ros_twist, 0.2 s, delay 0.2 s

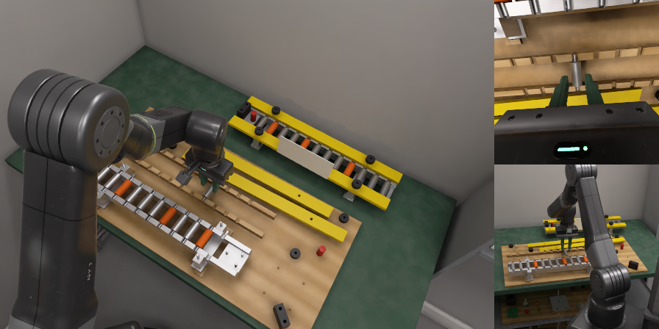R 444 -355 58, 0 0 -100, 74 67 0, 26. Base. Camera -32 -258 905, 51 -21 -84, -28 -96 6

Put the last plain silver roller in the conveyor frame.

twist: {linear: {x: -0.003, y: 0.001, z: -0.052}, angular: {x: 0.00, y: 0.00, z: 0.00}}
gripper: {position: 0.026}
cmd_vel: {linear: {x: 0.000, y: 0.000}, angular: {z: 0.00}}
